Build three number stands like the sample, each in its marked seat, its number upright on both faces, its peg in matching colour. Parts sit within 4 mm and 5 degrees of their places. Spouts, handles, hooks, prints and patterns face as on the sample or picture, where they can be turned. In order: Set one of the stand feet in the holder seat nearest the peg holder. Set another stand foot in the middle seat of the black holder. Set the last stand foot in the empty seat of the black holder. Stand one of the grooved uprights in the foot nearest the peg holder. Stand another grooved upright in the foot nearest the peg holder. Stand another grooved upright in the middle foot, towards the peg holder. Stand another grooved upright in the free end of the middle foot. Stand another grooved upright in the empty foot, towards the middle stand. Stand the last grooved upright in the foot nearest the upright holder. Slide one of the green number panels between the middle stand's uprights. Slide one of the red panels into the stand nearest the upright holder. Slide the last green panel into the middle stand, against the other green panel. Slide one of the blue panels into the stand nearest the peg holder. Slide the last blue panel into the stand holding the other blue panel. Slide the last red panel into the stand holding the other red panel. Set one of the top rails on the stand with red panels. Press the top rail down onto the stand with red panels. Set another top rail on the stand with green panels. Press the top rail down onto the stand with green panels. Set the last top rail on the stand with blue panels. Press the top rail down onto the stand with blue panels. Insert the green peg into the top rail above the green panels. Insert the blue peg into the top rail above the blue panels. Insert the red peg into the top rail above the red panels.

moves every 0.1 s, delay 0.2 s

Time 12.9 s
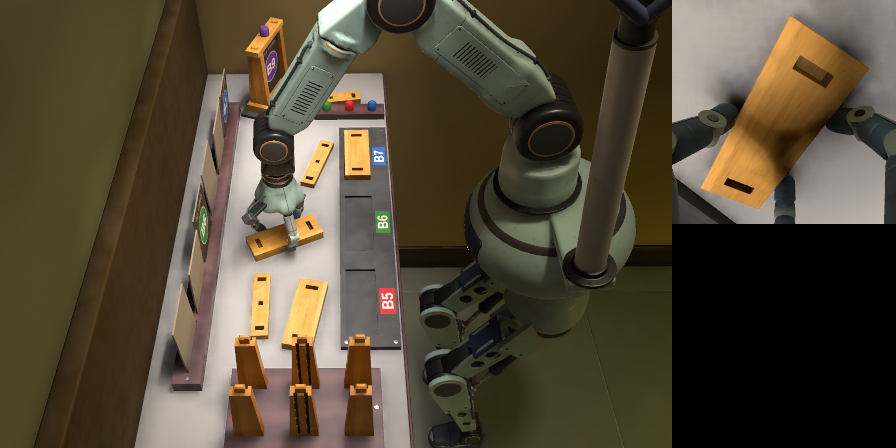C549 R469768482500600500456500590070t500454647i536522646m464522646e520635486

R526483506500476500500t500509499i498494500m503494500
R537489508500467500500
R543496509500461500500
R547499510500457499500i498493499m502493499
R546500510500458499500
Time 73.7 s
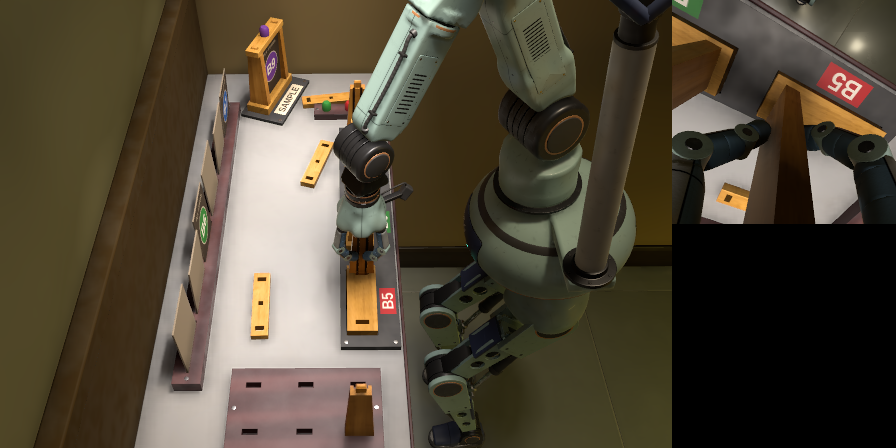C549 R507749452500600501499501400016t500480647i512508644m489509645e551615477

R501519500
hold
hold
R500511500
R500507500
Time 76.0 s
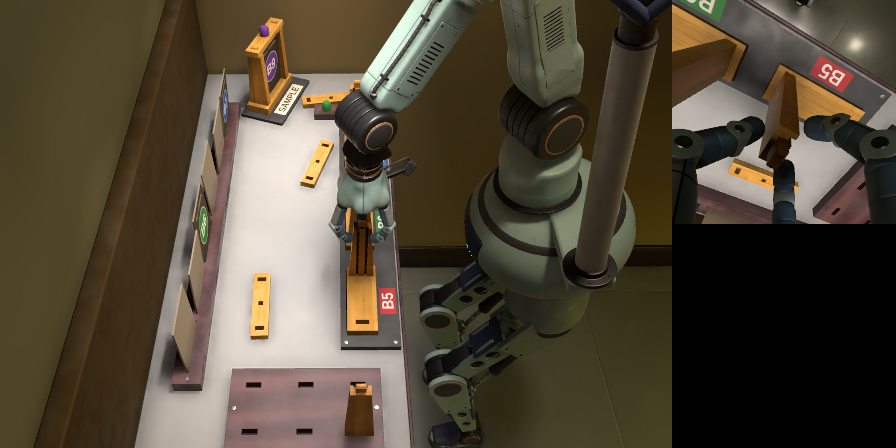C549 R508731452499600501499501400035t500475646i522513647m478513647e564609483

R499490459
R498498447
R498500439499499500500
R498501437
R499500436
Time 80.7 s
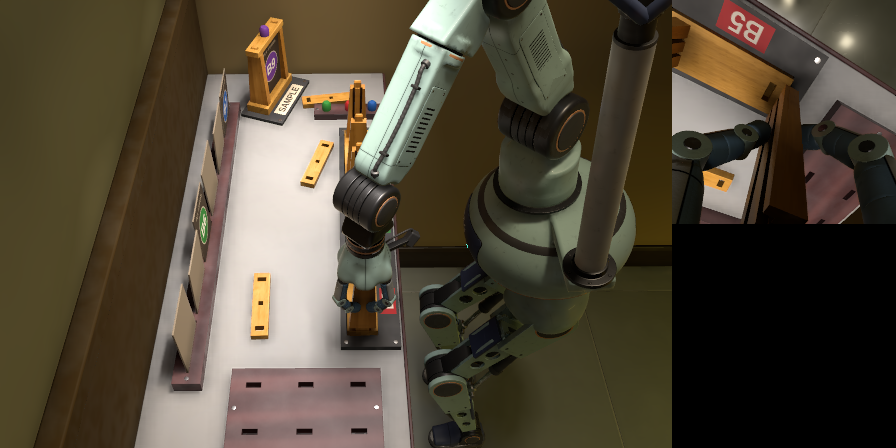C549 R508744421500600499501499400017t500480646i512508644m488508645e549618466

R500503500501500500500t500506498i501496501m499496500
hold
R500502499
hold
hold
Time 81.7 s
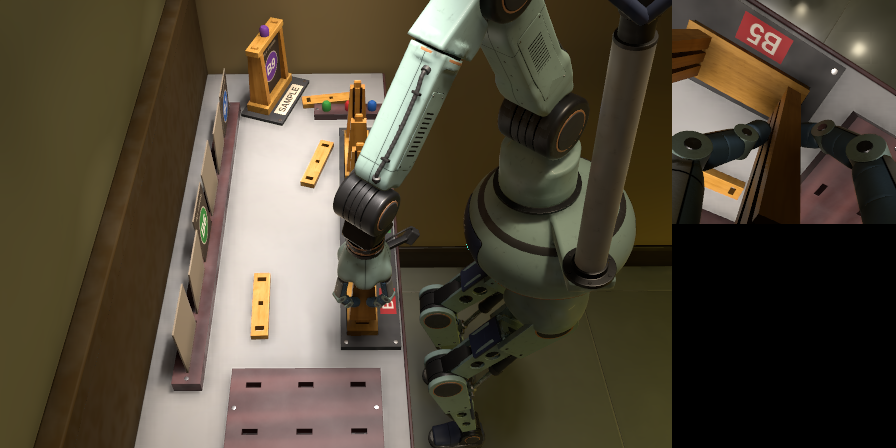C549 R508745424500600507501507400018t500480646i513508646m488508645e548619464

hold
Ri500495498m499496499
R500500499
hold
R500500500
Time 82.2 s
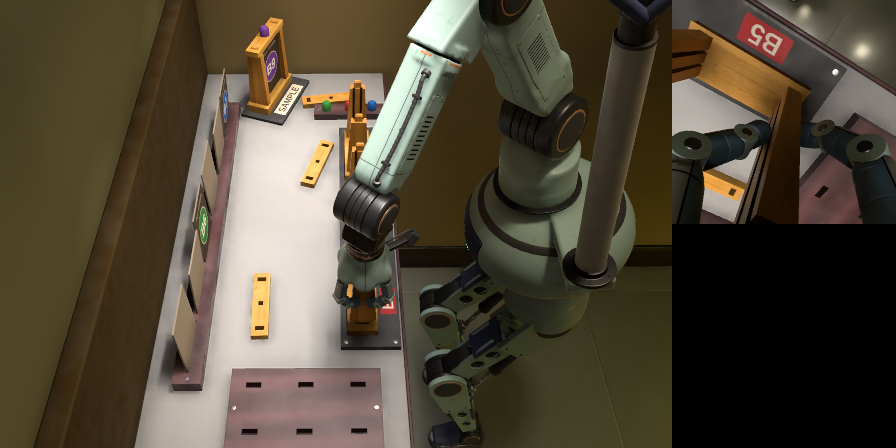C549 R508745424500600508501508400017t500480646i513508646m487508645e548619463

R500499500501500501500
R500496500
R501496500501501501500
R500500500
R500502500
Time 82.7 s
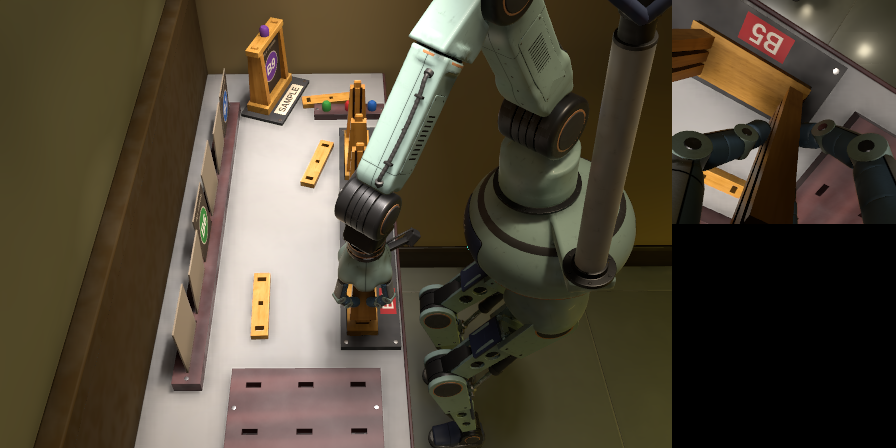C549 R508744423499600509500509400018t500480646i513508645m487508645e548619463

hold
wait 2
R500501500
R500502500501500501500
R500504500
R501507500
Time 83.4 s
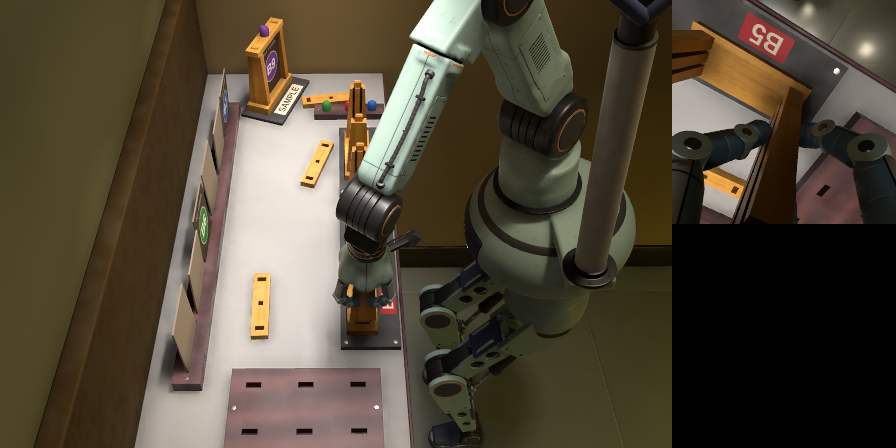C549 R508745424499600510500510400018t500480646i513508645m487508645e548619463

R500511500
R500513500
R500514500
R500515500
R500518500
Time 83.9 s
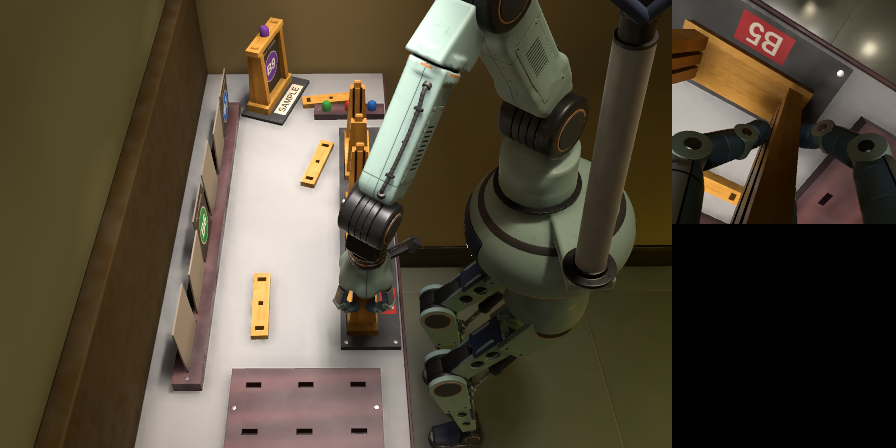C549 R508749423498599510500510401017t500480646i513508645m487508645e547621461

R500520500t500506498i497498499m503497499
R500516500
hold
R500511501
R500507501
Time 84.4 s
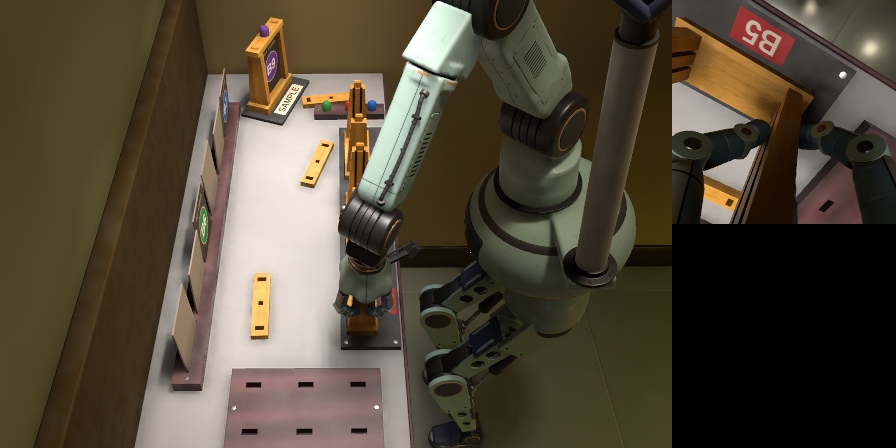C549 R508752423498599510500510401016t500480647i512508645m488508645e545622459

R500503500
R500500500
R500499500
hold
hold
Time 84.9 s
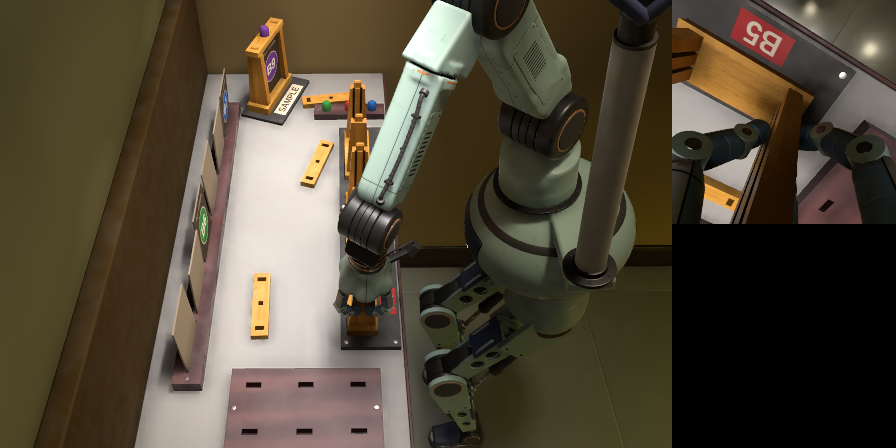C549 R508751423498599511500511401016t500480647i511508645m489508645e545622459

R500501500t500503499i499499499m501499499
Rt500501500i500501500m499500500
Rt500498500i502501500m498501500
R500500500t500496499i504502500m496502500
R500495500t500494500i508503501m492504501
R500489500t500496500i508503501m492503501
R500476500t500499500i506502501m494502501
R500464500i504501501
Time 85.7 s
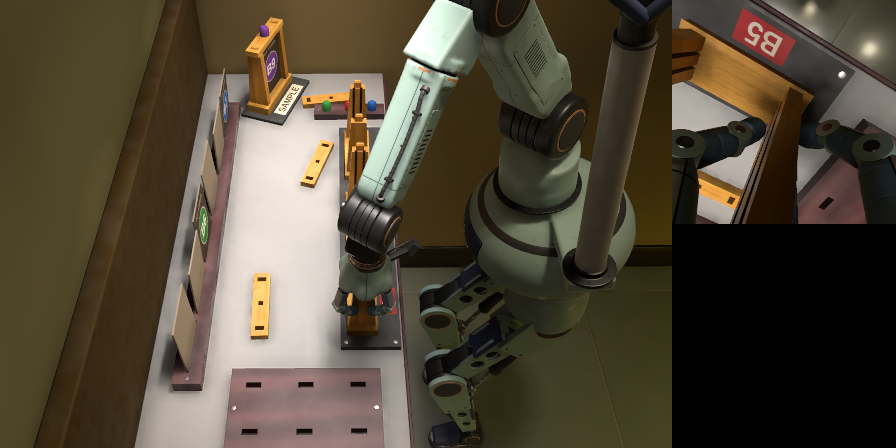C549 R508750423498599510500510401027t500474647i516511645m483512645e546621460

R500455500m498500501
R500454501
R496457502500502500500
R490466506500506500500
R477479514499513501500
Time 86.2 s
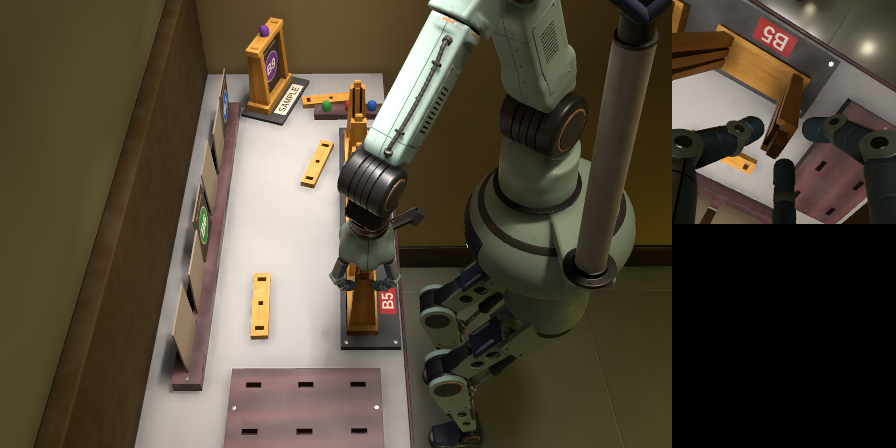C549 R508729424498599510499510401034t500474647i521512646m478513647e555615469

R465491522499519501500
R455497528498525502500
R448500533498529502500
R446501534498531502500
R444501535498532502500
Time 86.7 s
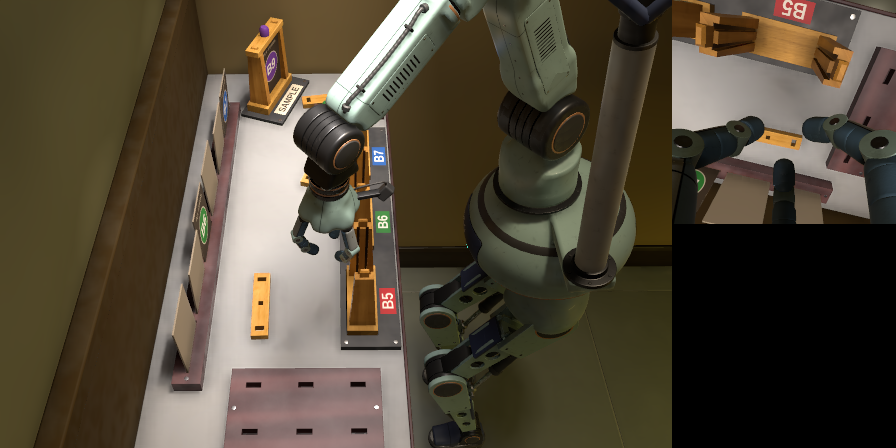C549 R491721434499600508467507406034t500474647i521512646m478513647e554614474

R444500535498532502500
R445500535498531502500
R446501534499530502500
R445503534499531502500
R445510533498531502500
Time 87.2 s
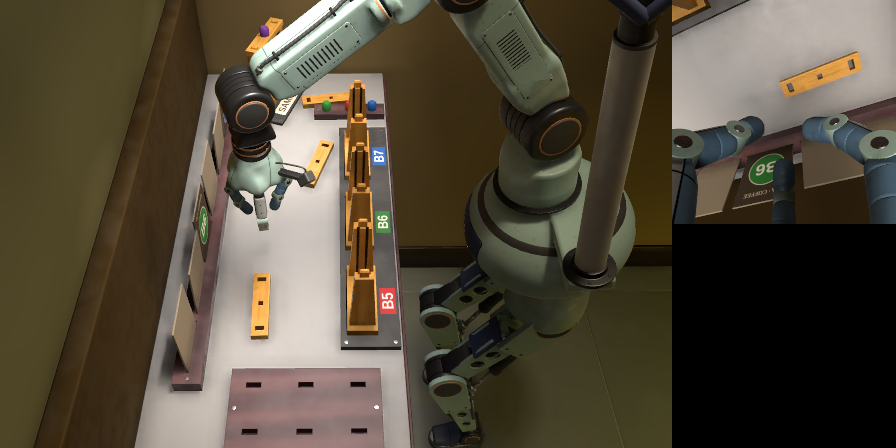C549 R461721453500600504420502440034t500474647i521512646m478513647e539621476

R447517533498530501500
R454524529499526501500
R462527524499522501500
R476521514499514501500
R489512506500506501500
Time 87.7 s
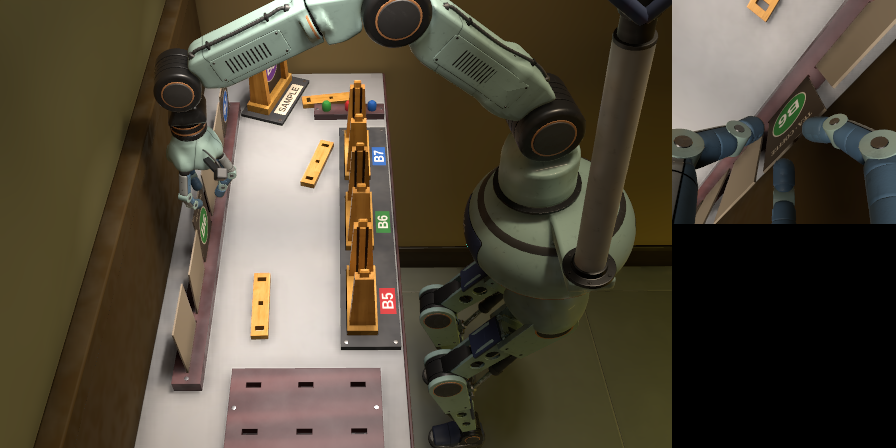C549 R434729470501600501401501489034t500474647i521512646m478513647e518638481

R496505502
hold
hold
hold
R501505500t500505500i497498501m505497500
R501510501500500501500
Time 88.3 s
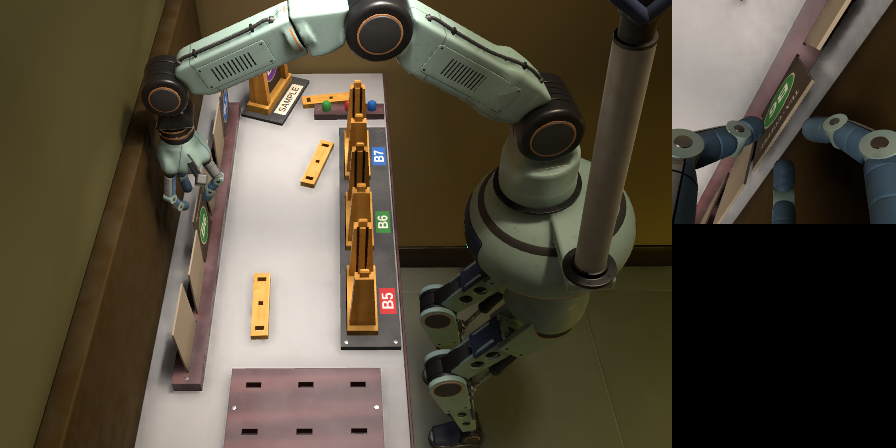C549 R429734473500600500400500499034t500474647i521512646m478513647e512645482

R500513502t500505500i496498500m505497500
R500512501t500502500i497498499m503498499
R500508500t500505498i493496497m507496497
Rt500502499i497498499m503498499
Rt500504499i495497498m506497498
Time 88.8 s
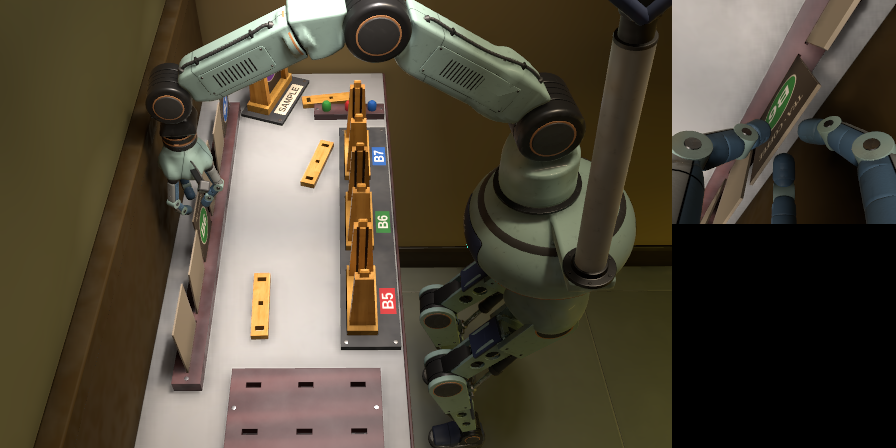C549 R430739474499600500400499499023t500480647i518510647m484509647e512646482

Rt500498501i502501501m498501501
Rt500501500i498499500m502499500
Rt500503501i499499502m501499502
Rt500503501
Rt500503501i497499501m503498501
Rt500505500i496498500m505497500
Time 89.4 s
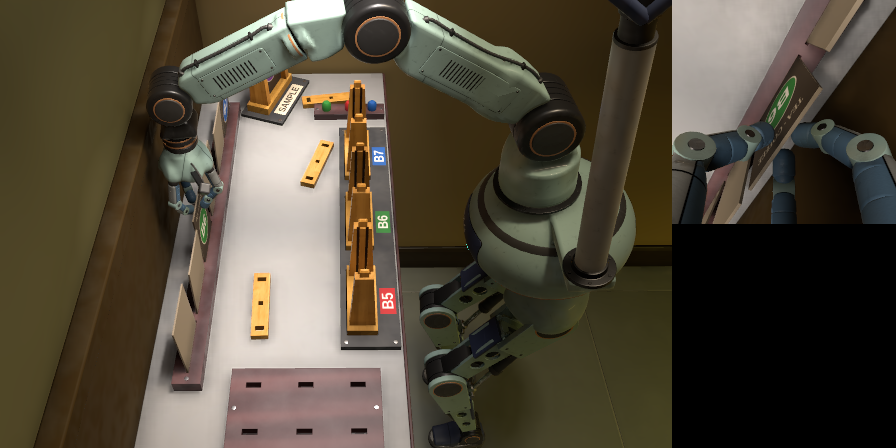C549 R429739474499600500400499499014t500484646i513507646m488507646e511646482

Rt500505500i495497500m505497500
Rt500505500i495497500m505497500
Rt500500499i495497499m500500499
Rt500503499i498498499m503497498
R500500500t500507497i495496496m508495495
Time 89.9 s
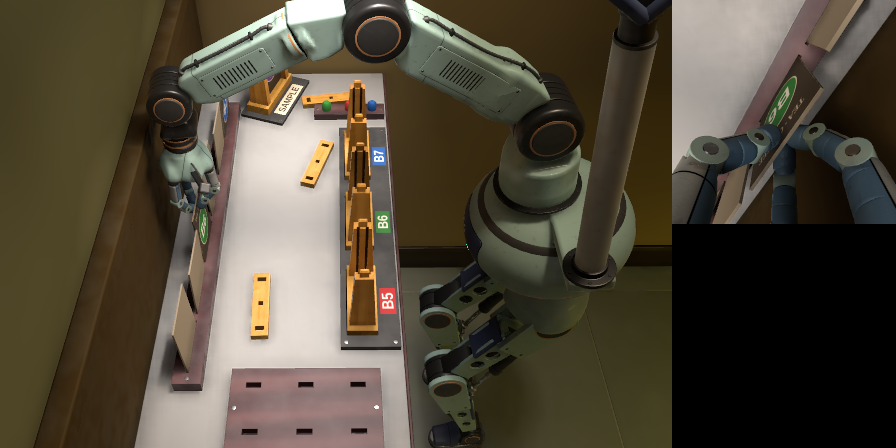C549 R429739474499600500400499499004t500489648i508505647m493505648e511646482

Rt500508497i493496495m509494495
hold
R500499500
hold
R500498500
R500494500
R500489500
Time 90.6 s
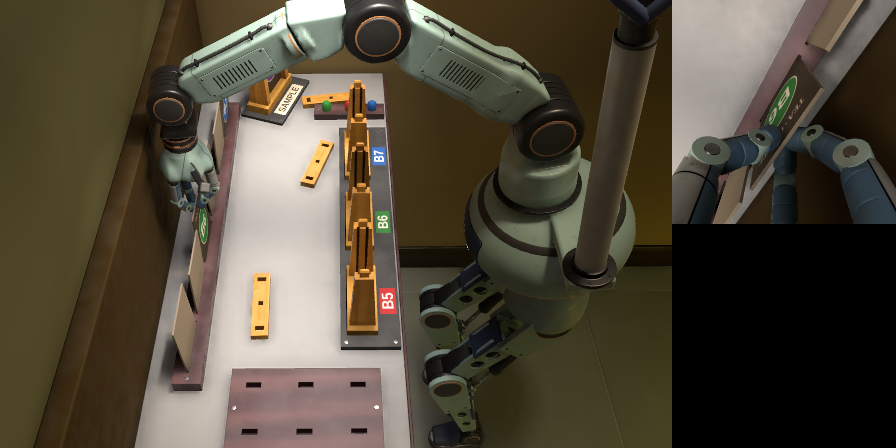C549 R429739474499600500400499499001t500489647i507505646m494504647e511646482

R502479500
R506468501
R516459504
R528454506500500499500
R542453508500501498500
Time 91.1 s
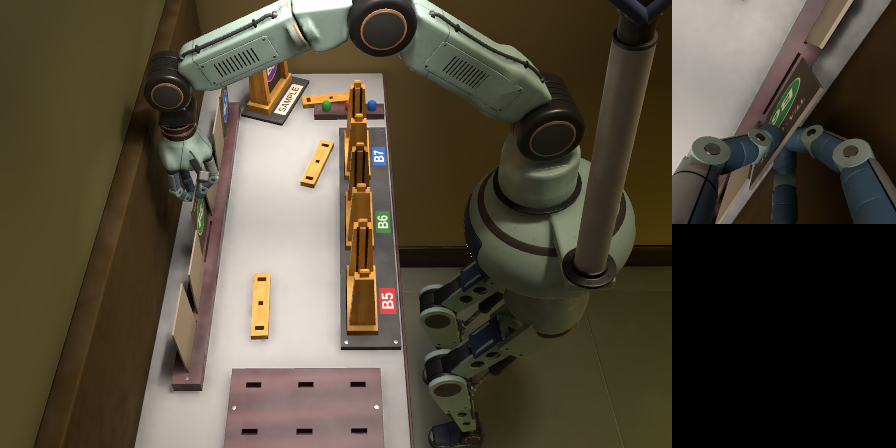C549 R430730474499600500400499499001t500489647i507505646m494504647e514642483

R552452510
R558452512500500498500
R560455513500500497500
R560461513
R558471512500500497500
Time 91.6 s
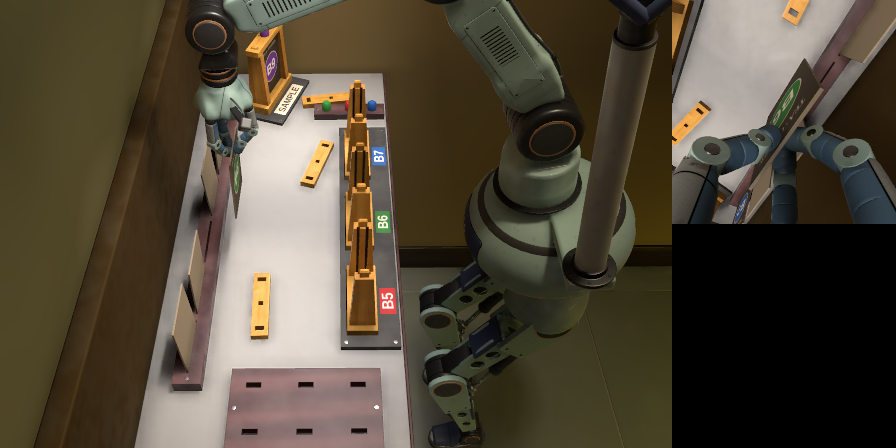C549 R453705478500600500400500499001t500489647i507505646m494504647e537621486

R560481512
R559492511
R559497512500501497500
R555500511
R547502509
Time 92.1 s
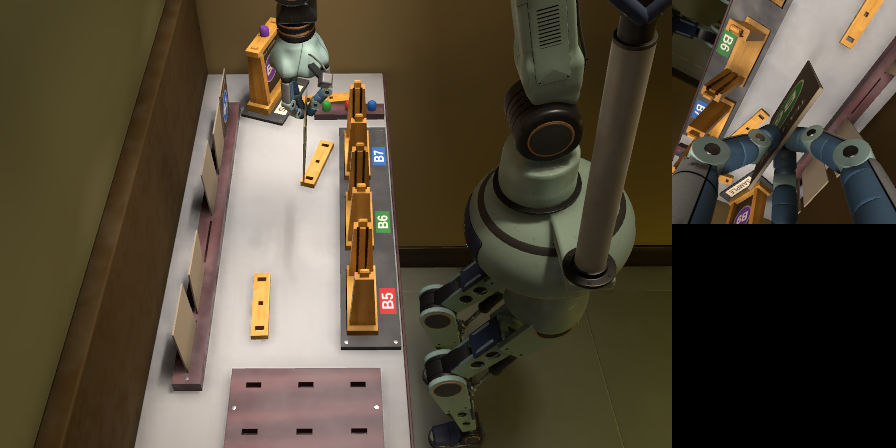C549 R485691485503600500400503499001t500489647i507505646m494504647e569608489

R537504507501500498500
R523506505
R510506502
R503505501
R501504500500500499500
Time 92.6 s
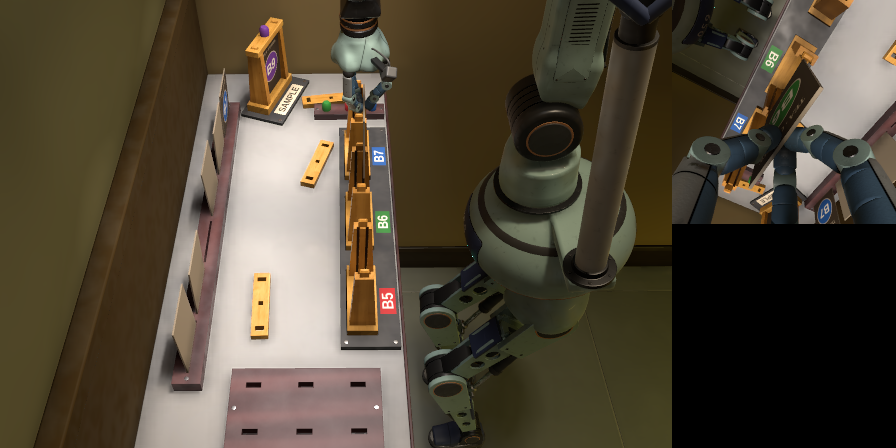C549 R508692489505600501400505500001t500489647i507504646m494504647e589606489

R500502500
hold
hold
hold
hold
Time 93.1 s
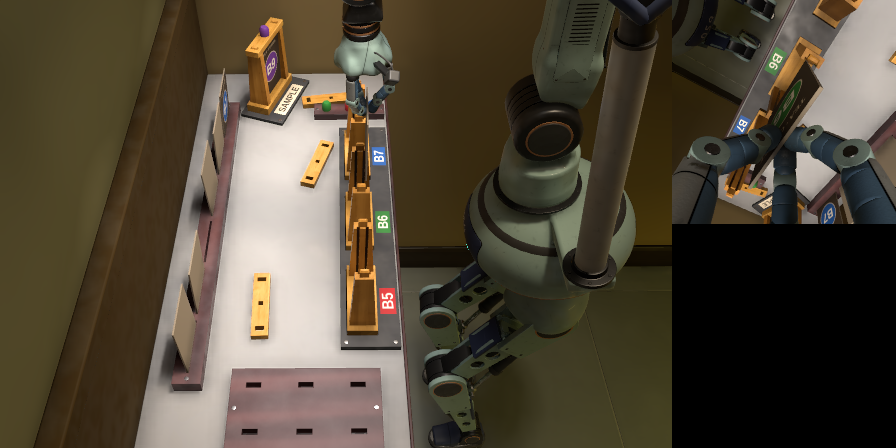C549 R509694490506600501400506500001t500489647i507504646m494504647e589606489

R500501501499499501500
hold
R500501501499499500500
R499504501500499500500
R499507500
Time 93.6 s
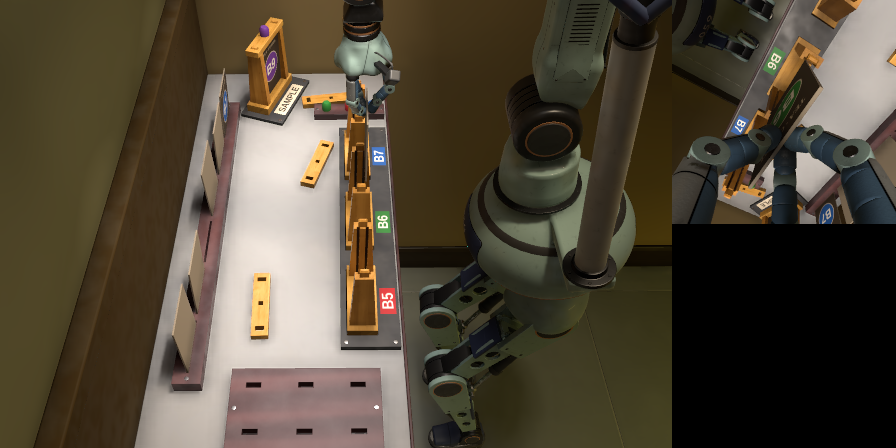C549 R509694490505600500400505499001t500489647i507504646m494504647e589606489

R500508500
R500509500
R500510500
R500508500
R500504500
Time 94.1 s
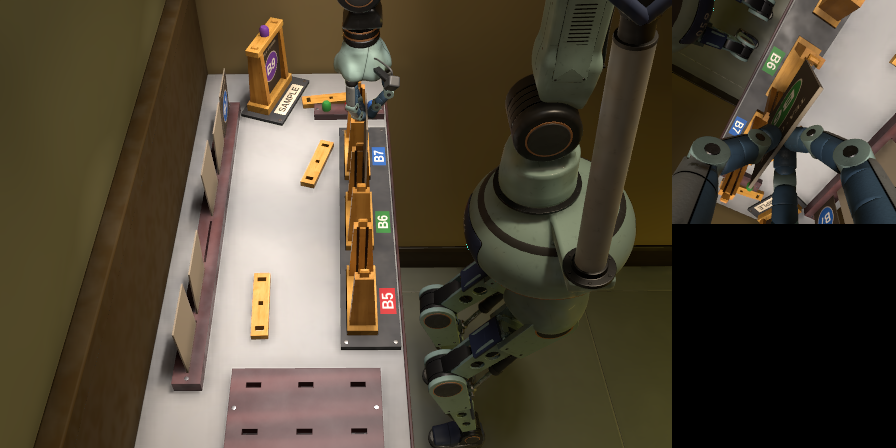C549 R509698490505600500400505498001t500489647i507504646m494504647e588606489

hold
hold
R500507499
R500515499501500501500
R500526500
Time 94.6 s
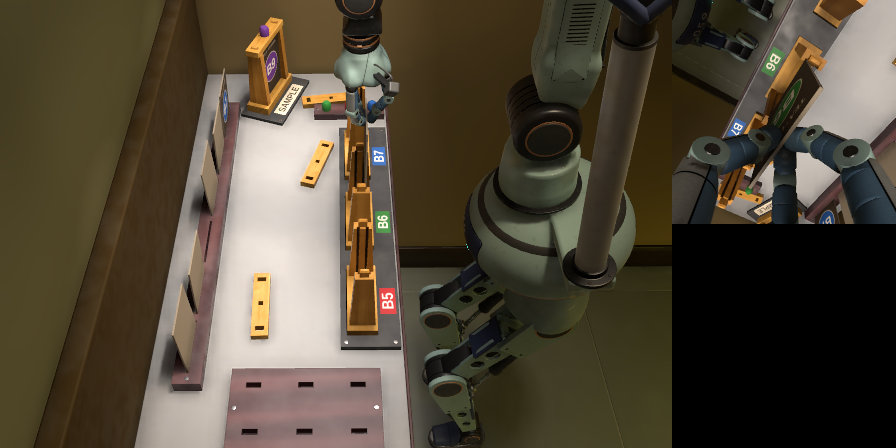C549 R509700490505600500400505498001t500489647i507504646m494504647e587606489

R500535500
R500541500
R500544500
R500542500
R500537500
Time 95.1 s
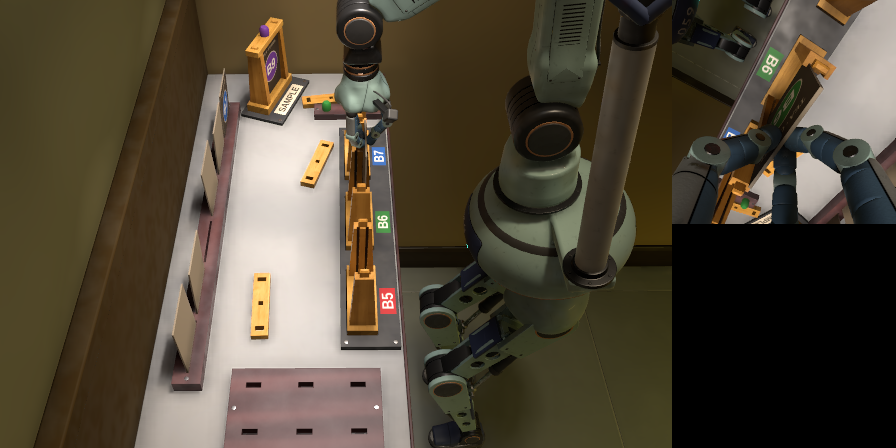C549 R509715490505600501400505498001t500489647i507504646m494504647e580606489

R500528500
R500518500
R501509500
hold
hold
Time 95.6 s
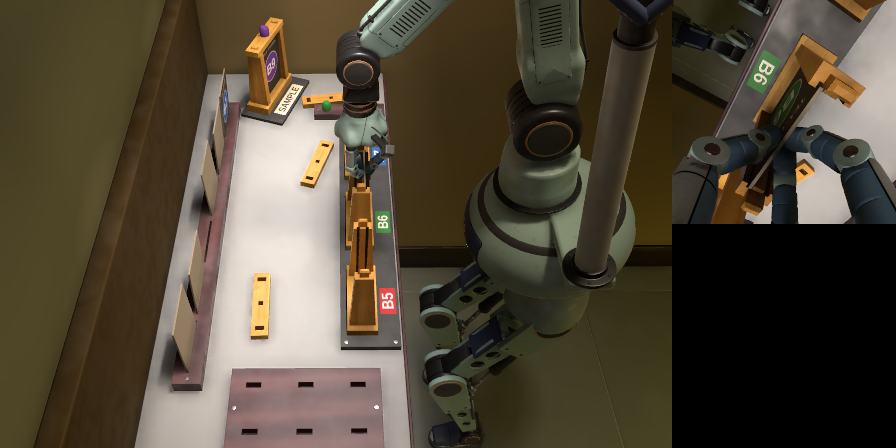C549 R509733490505600501400505498001t500489647i507504646m494504647e567608489

hold
Rt500505498i495497498m506496497
R501500500t500502499i498499499m502499499
R501499500t500499500i501501500m499501500
R500497500t500497500i503501500m497501500
R500492500t500495500i504502500m496502500
R500487500t500492499i507503500m491504500
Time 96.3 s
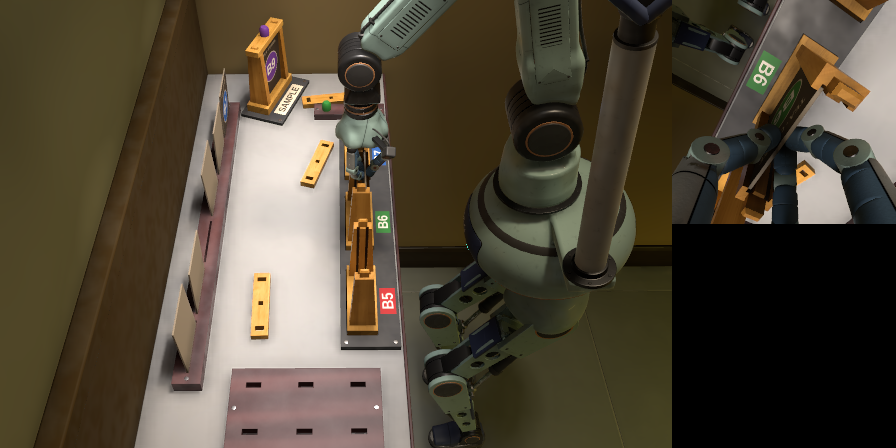C549 R509734490504600501400504498003t500488648i507505647m494505647e567608489

R497482500500502500500t500495499i506503500
R491481501500504500500t500498499
R478486504501508500500
R464494507501513500500t500501500
R451499509501519501500
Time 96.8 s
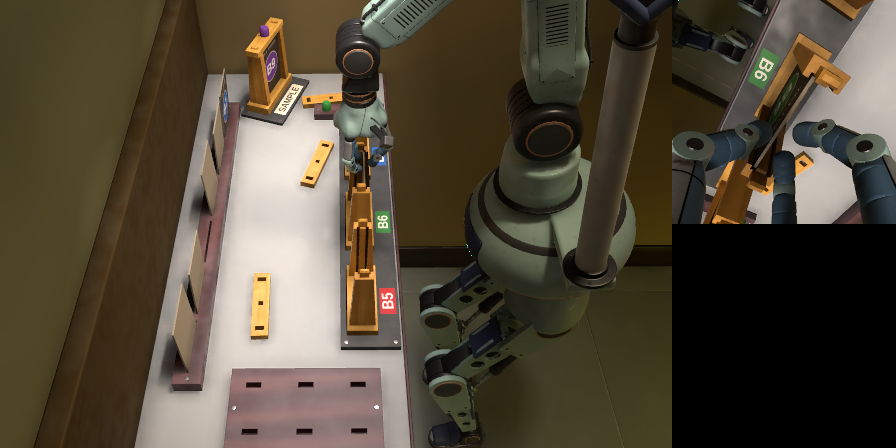C549 R507726490504600500400504501019t500481646i514508646m485509647e571607489

R443500509501522501500
R440500510501523502500
R438500511501524502500
R437500511500525502500
R437501511500525502500
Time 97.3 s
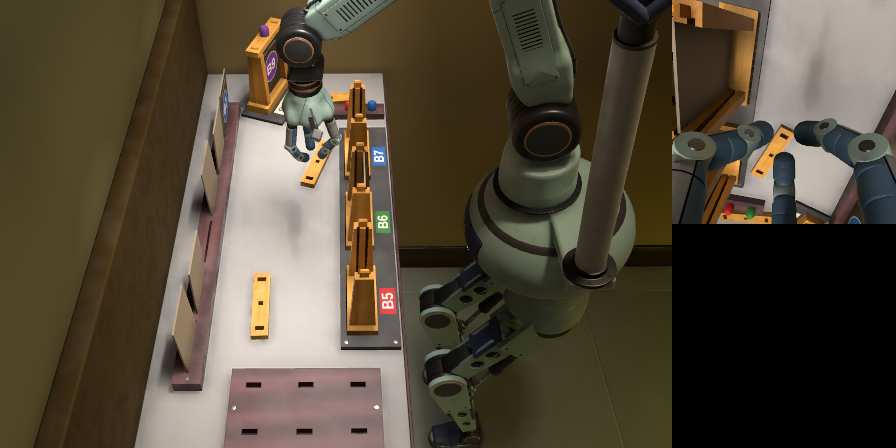C549 R481725495504600501406503534020t500482646i515509646m484509647e552613490

R437501511501524502500
R440500510501523503500
R444502510500522503500
R450505509500519502500
R464514506500514501500
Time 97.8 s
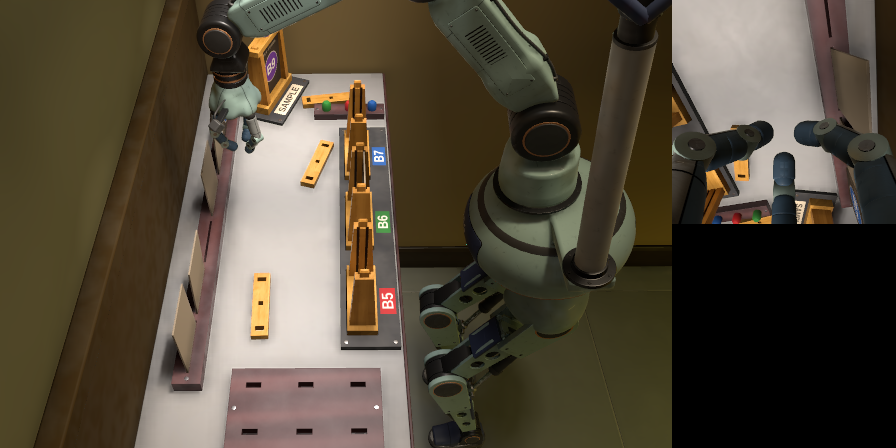C549 R448725500502600500431501572020t500482646i515509646m484509647e527629493

R477522503500509501500
R490526501
R497526500
R500520500501500501500
R500511500
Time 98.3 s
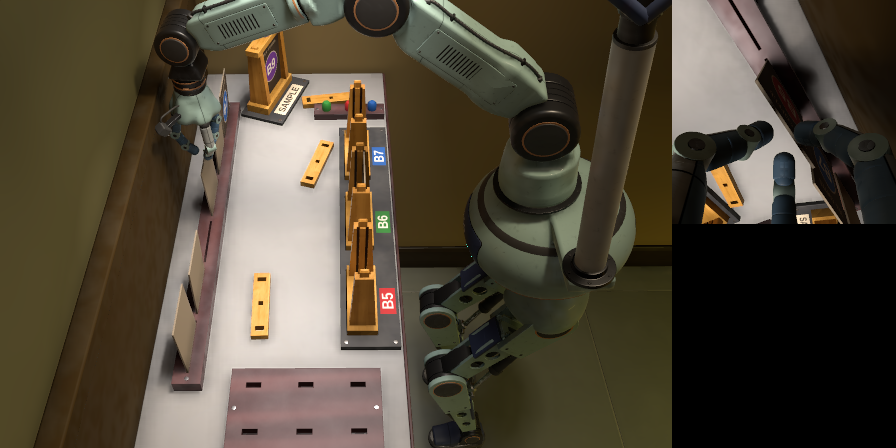C549 R431733503501600500449501586020t500482646i515509646m484509647e513644496

R500504500
hold
hold
R501500502
R503500503
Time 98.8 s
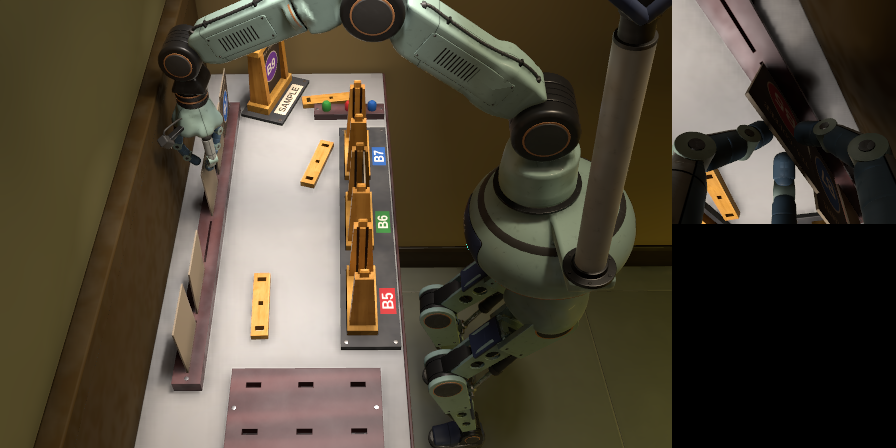C549 R431739503500600500449500586020t500482646i515509646m484509647e512646495

hold
R501500501
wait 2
Rt500505500i496498500m505497499
hold
Rt500505500i496497500m505497500
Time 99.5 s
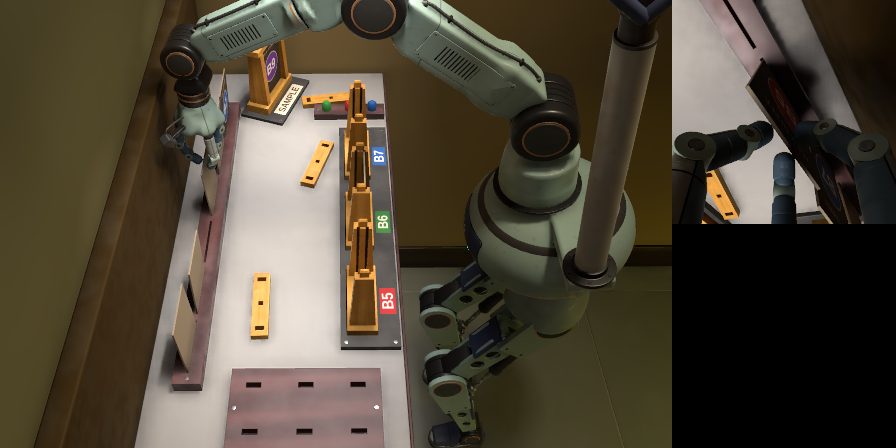C549 R431739504500600500449500586020t500482646i515509646m484509647e512645496

Rt500505500i496497500m504498500
Rt500505500i496497500m504497500
Rt500505500i495497500m505497500
Rt500505500i500500499m505497500
Rt500502499i497498498m502499499
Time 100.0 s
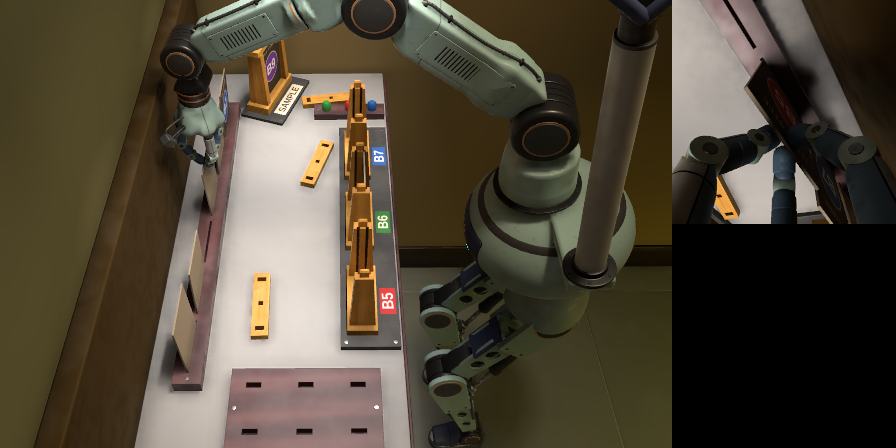C549 R431739504500600500449500586006t500490647i510506647m490506647e512645496

Rt500504497i492496496m505497496
Rt500505496i490494495m507496495
hold
Rm506498497
R500499500t500505498
hold
R500497500
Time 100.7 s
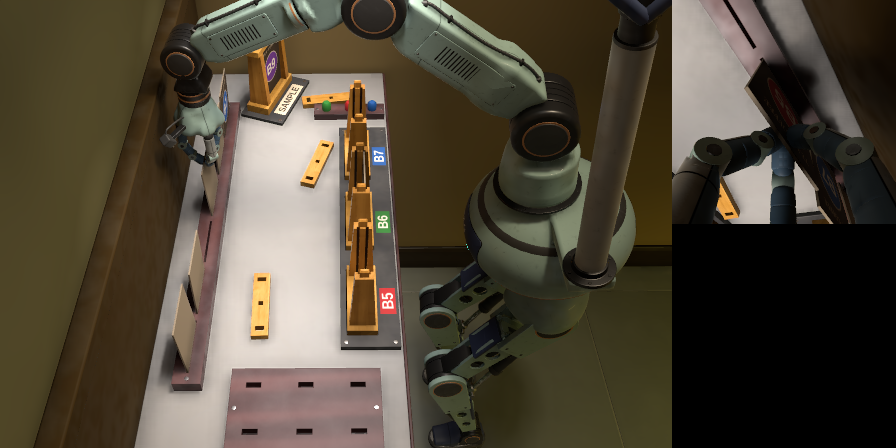C549 R431739504500600500449500586001t500492646i509505647m493503646e512645496

R500494500
R500489500
R502477498499500501500
R506465495
R515456488
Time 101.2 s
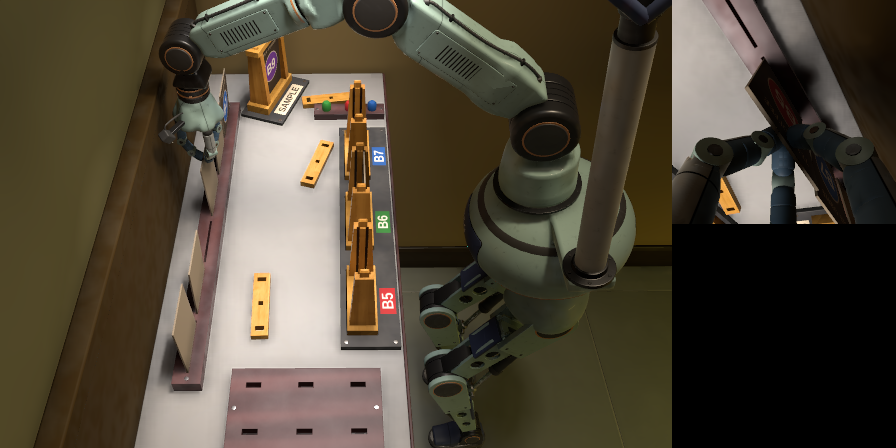C549 R431735504500600500449500586001t500492646i509505647m493503646e513644496

R525453479
R536450470500500501500
R544450464
R548450460500500501500
R548455460
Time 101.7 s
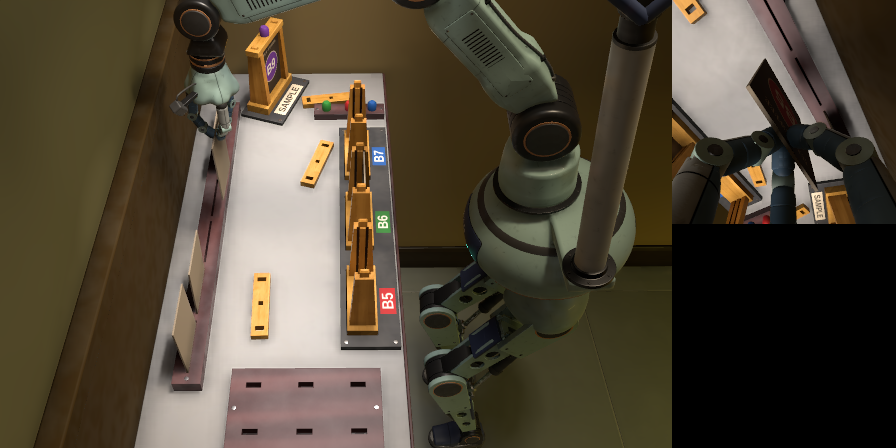C549 R444711493498600500449499586001t500492646i509505647m493503646e527629492

R548465460500500500500
R548475459500500500500
R549486459500500500500
R548494459499500500500
R547499459499500500500
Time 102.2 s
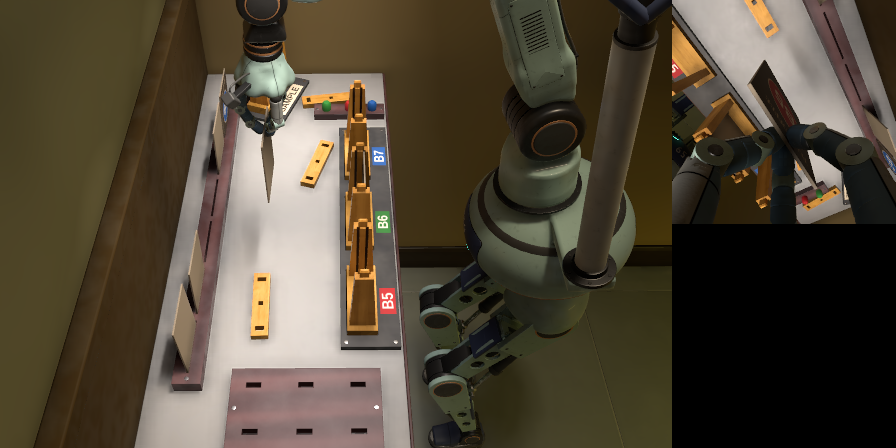C549 R470692472495600501449497586001t500492646i509505647m493503646e555612486

R547500460499500501500
R547500460
R545500461500500500500i491494495
R539502467500501500500
R531504473
